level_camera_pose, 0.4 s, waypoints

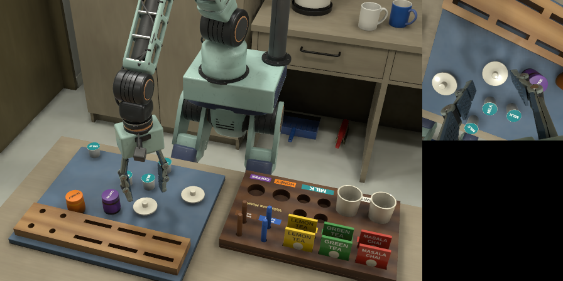R -155 879 949, 1 100 -1, -92 1 -39, 70. Base. Camera 965, 0 61 79, 100 0 0
R461720487501600499408501461070 B500500500

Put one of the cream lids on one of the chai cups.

R460723487501600499408500461070
